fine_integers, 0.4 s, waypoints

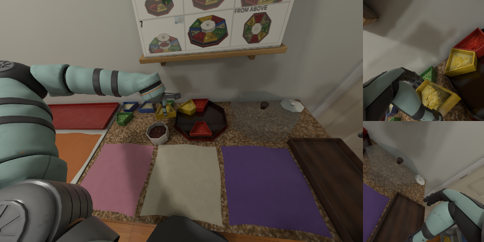R 480 -270 975, 0 0 -100, 100 0 0, 81, tips 13 -10 103, 18 89 104, 3 89 105. L 524 318 897, 0 0 -100, -84 -55 0, 64, tips 13 -2 105, 17 -78 105, 3 -78 105. Base. Head 26 36. Camera 199 38 1263, 57 35 -74, 42 -90 -11
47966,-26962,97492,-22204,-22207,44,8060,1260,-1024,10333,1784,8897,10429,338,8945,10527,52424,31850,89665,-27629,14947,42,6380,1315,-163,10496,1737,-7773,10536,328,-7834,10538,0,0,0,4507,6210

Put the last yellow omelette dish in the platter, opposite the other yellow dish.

47973,-27023,97492,-22202,-22213,15,8060,1259,-1023,10334,1785,8896,10429,338,8944,10527,56361,16254,89644,-30108,9030,-13,4894,1215,-1464,10496,1701,-6864,10572,344,-7359,10527,1,-1,-1,4502,6211
